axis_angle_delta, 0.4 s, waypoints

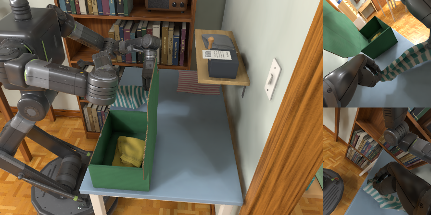R 264 109 897, 0 0 -100, 1 100 0, 0, tips 16 41 123, 21 56 125, 4 56 125, -12 52 122, -28 54 109. L 462 94 895, 0 0 -100, 5 100 0, 0, tips 17 -42 123, 21 -58 125, 4 -56 125, -12 -52 122, -28 -55 109. Base. Camera 526 -984 1623, 1 78 -62, 100 0 1

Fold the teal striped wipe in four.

right position: -0.4 -1.4 -0.4; gripper: 0.1; thumb: 0.0 0.7 -0.2; index: 0.0 -0.6 -0.2; middle: 0.0 -0.2 -0.2; ring: 0.0 0.0 0.0; little: 0.0 0.0 0.0
left position: -0.1 -1.4 -0.4; gripper: 0.0; thumb: -0.1 -0.8 -0.3; index: 0.0 0.7 -0.2; middle: 0.0 0.2 -0.1; ring: 0.0 0.0 0.0; little: 0.0 0.0 0.0
base: 0.0 0.0 0.0
